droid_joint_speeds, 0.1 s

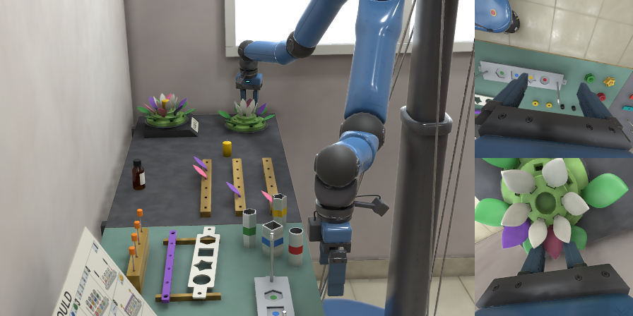R joints 57 30 51 -5 -75 48, 353 -681 891, -2 -13 -99, 97 -25 1, 36. L joints 70 28 80 0 -108 -70, 254 700 1028, 0 0 -100, 0 100 0, 94. Torso joints 831. Base. Camera 446 1747 1729, -2 -92 -40, -100 2 -1

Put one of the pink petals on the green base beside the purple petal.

[0.00, 0.00, 0.01, 0.00, -0.01, 0.00, 0.64, 0.00, 0.00, 0.00, 0.00, 0.00, 0.00, 0.00, 0.000, 0.000, 0.000, 0.00]
